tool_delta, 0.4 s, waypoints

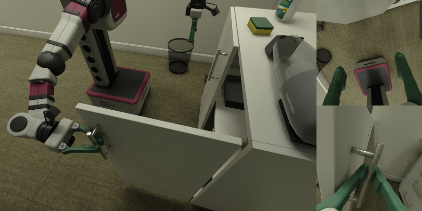R -172 409 192, 97 14 -21, -21 0 -98, 5. L 167 370 752, 0 100 0, -25 0 -97, 100. Camera 1102, 0 78 63, 100 0 0

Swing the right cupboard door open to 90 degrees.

R498501497499500500521 L500501500
